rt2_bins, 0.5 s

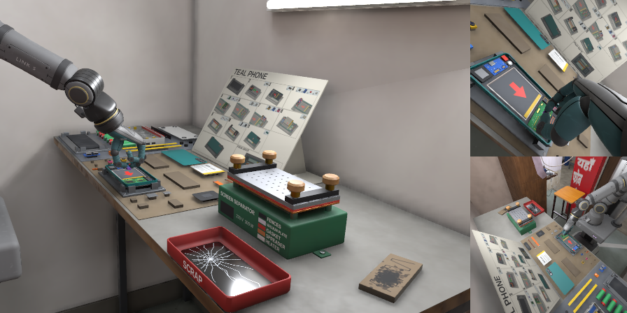R 425 -8 46, -6 1 -100, 100 -2 -6, 0, tips 14 29 90, 15 47 92, 5 36 59. Base. Camera 98 -946 353, 53 80 -26, 84 -54 4

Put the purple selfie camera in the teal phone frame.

0 127 112 116 128 130 128 255 128 128 128 128 128 128 128 128 128 128 128 128
